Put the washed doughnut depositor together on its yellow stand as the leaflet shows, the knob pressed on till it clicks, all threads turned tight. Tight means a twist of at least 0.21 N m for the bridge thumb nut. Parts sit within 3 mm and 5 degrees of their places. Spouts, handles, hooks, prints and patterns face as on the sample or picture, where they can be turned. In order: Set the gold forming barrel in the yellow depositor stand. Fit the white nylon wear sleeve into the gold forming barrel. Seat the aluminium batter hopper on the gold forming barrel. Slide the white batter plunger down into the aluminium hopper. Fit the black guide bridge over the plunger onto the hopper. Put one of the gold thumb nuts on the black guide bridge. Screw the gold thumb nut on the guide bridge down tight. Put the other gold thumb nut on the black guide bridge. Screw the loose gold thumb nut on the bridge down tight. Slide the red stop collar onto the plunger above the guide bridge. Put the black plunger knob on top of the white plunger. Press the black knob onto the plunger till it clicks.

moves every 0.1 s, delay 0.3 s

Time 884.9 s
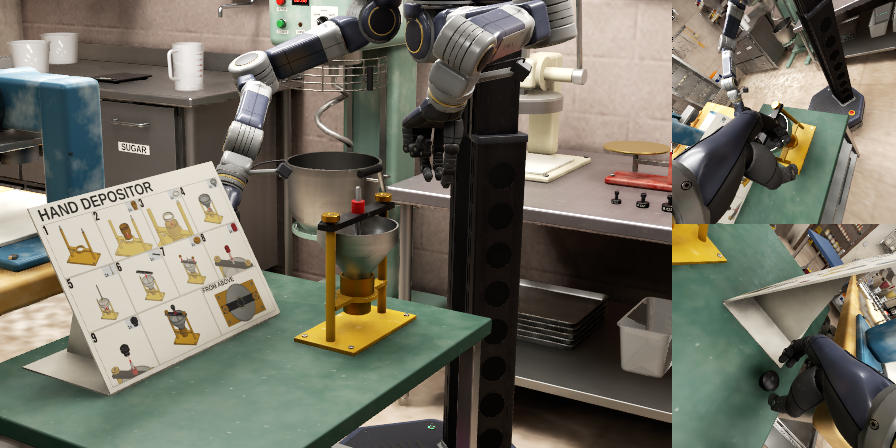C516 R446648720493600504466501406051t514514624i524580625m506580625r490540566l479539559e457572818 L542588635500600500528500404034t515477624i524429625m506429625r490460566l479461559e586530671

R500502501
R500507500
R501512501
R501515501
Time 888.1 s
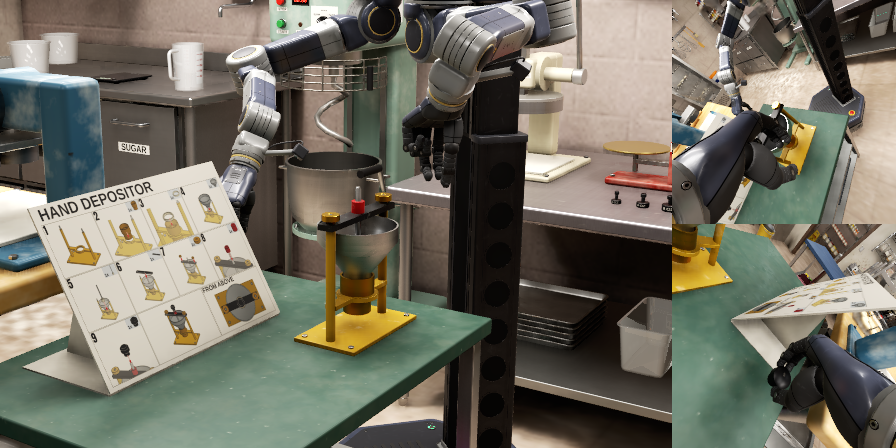C516 R458633718491600503466500406030t515525624i524569625m506570625r490543556l478542551e455567818 L542588635500600500528500404034t515477624i524429625m506429625r490460566l479461559e586530671

R534462487e505482475
R534462484e508481471
R534462482e511482469
R532463480e514481467
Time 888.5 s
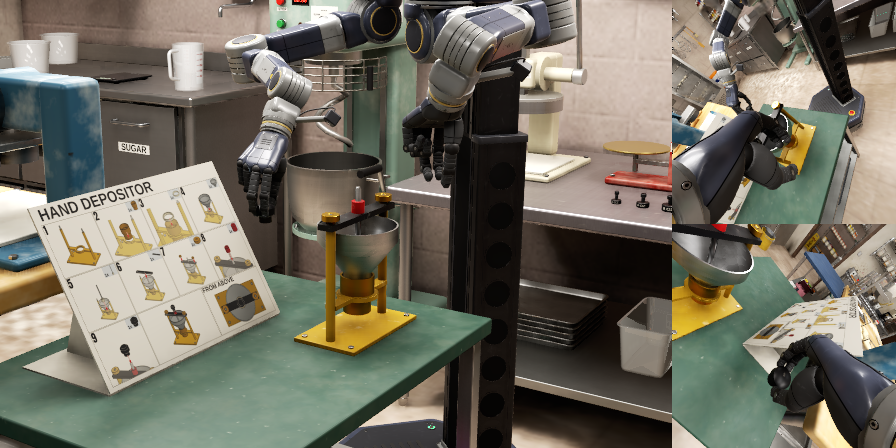C516 R471619713491600503466500406030t515525624i524569625m506570625r490543556l478542551e455562812 L542588635500600500528500404034t515477624i524429625m506429625r490460566l479461559e586530671

R532464478e516480468
R531466475e522481464
R531469472e526483464
R531474467500500500500e531485464
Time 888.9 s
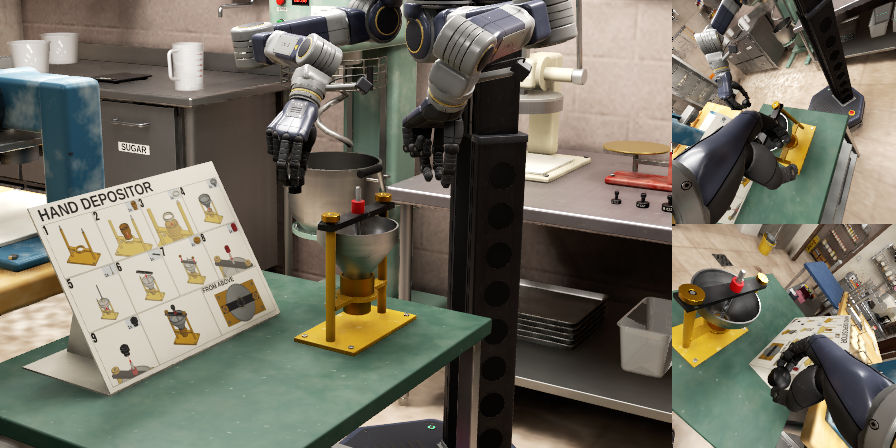C516 R485602705491600503466500406030t515525624i524569625m506570625r490543556l478542551e459554800 L542588635500600500528500404034t515477624i524429625m506429625r490460566l479461559e586530671

R530479463e537487463
R527484459e542488464
R525489458
R523494459
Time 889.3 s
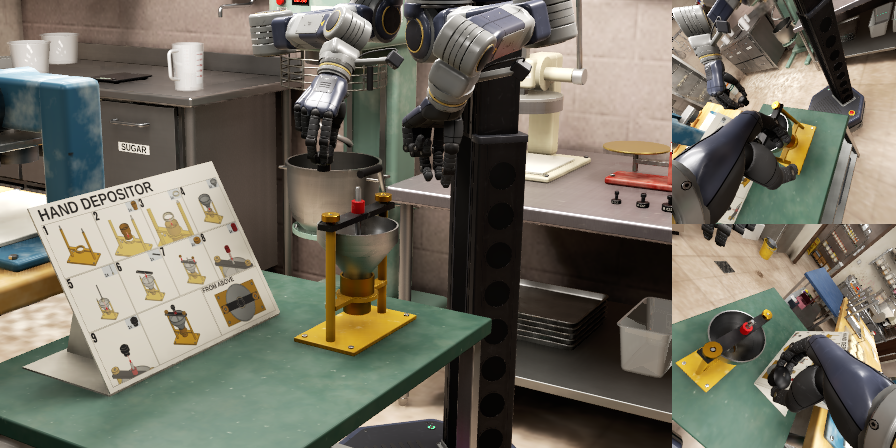C516 R498590691492600504466501406030t515525624i524569625m506570625r490543556l478542551e469546785 L542588635500600500528500404034t515477624i524429625m506429625r490460566l479461559e586530671

R520499462
R513506475499500501500
R506512489
R501510497
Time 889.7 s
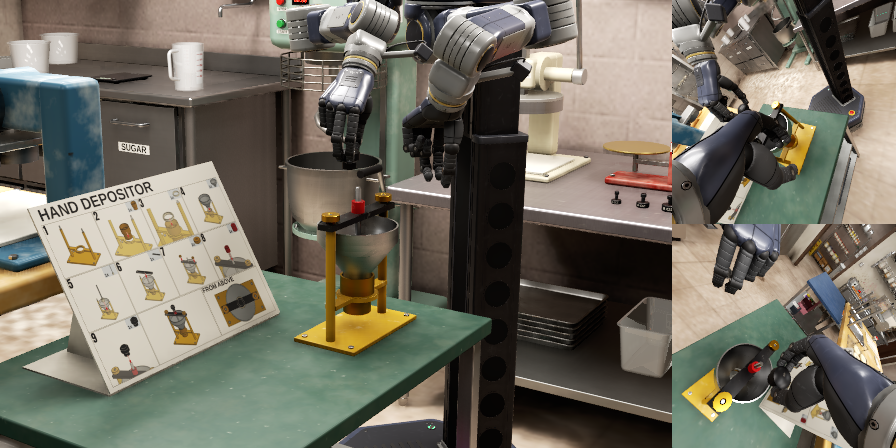C516 R509586672492600504466501406030t515525624i524569625m506570625r490543556l478542551e489542770 L542588635500600500528500404034t515477624i524429625m506429625r490460566l479461559e586530671

hold
R499500502
hold
hold
